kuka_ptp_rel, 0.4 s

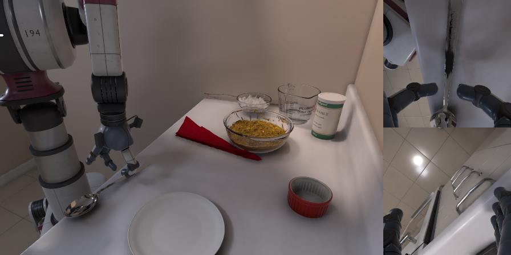R joints 114 10 34 88 -54 -45 -40, 544 -121 53, 0 0 -100, 0 100 0, 126, tips 0 -75 145, 23 74 147, 0 74 147, -23 74 147. L joints 131 5 2 130 -11 1 -136, 367 224 37, 2 -9 -100, 81 59 -4, 24, tips 0 22 129, 23 -98 133, 0 -19 131, -23 -98 133. Torso joints 311. Camera 918 251 426, -84 28 -46, 33 94 -4

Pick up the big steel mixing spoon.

L: PTP_REL {A1 -5.39, A2 -0.38, A3 -0.19, A4 -2.24, A5 -0.68, A6 3.20, A7 0.41}
L: SET_index({index_x 0.0, index_y -1.1, index_z -1.3})
L: SET_ring({ring_x 0.0, ring_y -1.1, ring_z -1.3})
